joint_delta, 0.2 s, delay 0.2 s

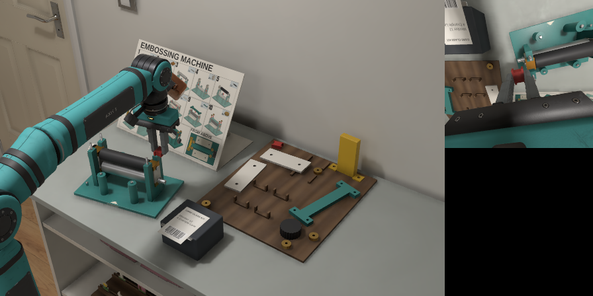R joints 13 -9 100 0 89 -5, 550 -117 182, -1 -1 -100, 15 99 -1, 21. Base. Camera -660 -690 1117, 77 26 -58, 29 -96 -3

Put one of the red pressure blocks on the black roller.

R468498525505477527479 B500500500
